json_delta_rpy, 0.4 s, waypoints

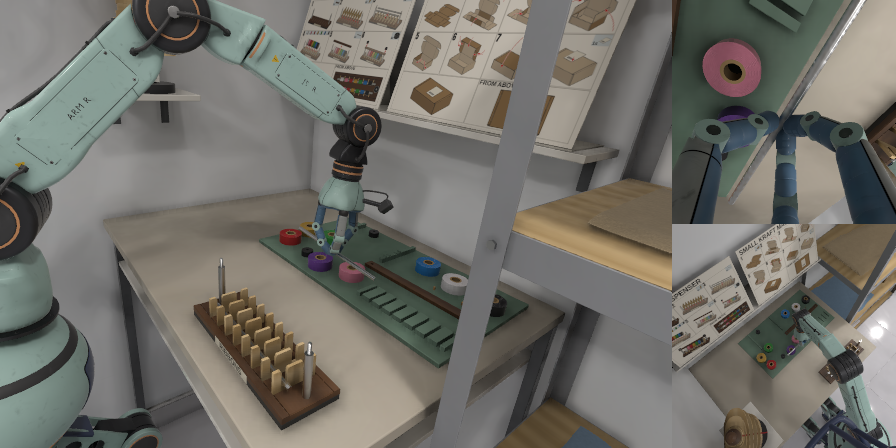R 475 -142 88, -14 -1 -99, -99 -1 14, 2, tips 0 -13 145, 6 4 143, -4 4 145. Base. Camera -11 -727 450, 60 71 -37, 78 -62 8

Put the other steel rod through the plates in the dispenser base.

{"arm": {"position": {"x": -121.8, "y": -63.3, "z": 9.6}, "rotation": {"roll": -0.6, "pitch": 28.4, "yaw": -1.1}, "grip": 0.10, "thumb": {"thumb_x": 0.0, "thumb_y": 20.2, "thumb_z": -12.3}, "index": {"index_x": -21.3, "index_y": -12.8, "index_z": -16.7}, "middle": {"middle_x": 22.9, "middle_y": -15.5, "middle_z": -20.0}}, "base": {"forward": 0.0, "left": -0.1, "turn_left": 0.0}}
